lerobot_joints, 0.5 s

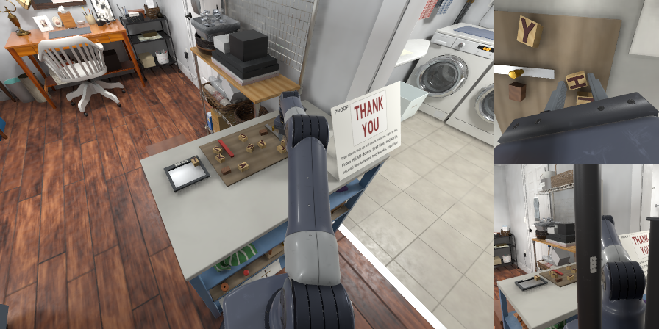R joints 15 72 29 -4 72 35, 722 -197 40, 10 -10 -99, -75 -66 0, 44. Torso joints 502. Base. Head -12 47. Camera 20 136 688, 67 -14 -73, -21 -98 0
{"j1.pos": 15.3, "j2.pos": 72.4, "j3.pos": 28.6, "j4.pos": -4.5, "j5.pos": 72.1, "j6.pos": 34.7, "grip.pos": 40, "t1.pos": 502.2, "forward.pos": 0.0, "left.pos": 0.0, "turn_left.pos": 0.0, "pan.pos": -11.9, "tilt.pos": 47.0}

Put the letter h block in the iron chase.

{"j1.pos": 15.2, "j2.pos": 72.7, "j3.pos": 28.8, "j4.pos": -4.5, "j5.pos": 71.5, "j6.pos": 34.8, "grip.pos": 3, "t1.pos": 502.3, "forward.pos": 0.0, "left.pos": 0.0, "turn_left.pos": 0.0, "pan.pos": -11.8, "tilt.pos": 47.0}
